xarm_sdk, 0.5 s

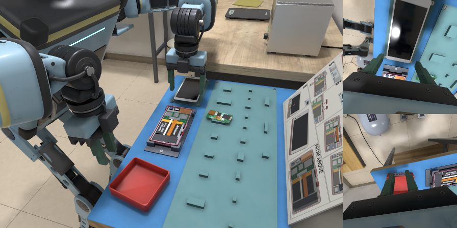R 376 -208 69, 9 1 -100, -15 99 0, 29. L 414 140 47, 0 0 -100, 99 14 0, 85. Base. Camera 689 -484 468, -37 70 -61, 89 45 -4
right.set_servo_cartesian([376.0, -208.3, 69.3, 179.9, 5.2, -171.6])
right.set_gripper_position(224)
left.set_servo_cartesian([414.1, 140.5, 47.1, 179.9, -0.2, 98.2])
left.set_gripper_position(660)
base.move(0.0, 0.0, 0.0)

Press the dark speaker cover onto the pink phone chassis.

right.set_servo_cartesian([376.2, -208.4, 69.2, 179.8, 5.2, -171.6])
right.set_gripper_position(228)
left.set_servo_cartesian([433.7, 3.7, 47.3, 180.2, 0.2, 98.2])
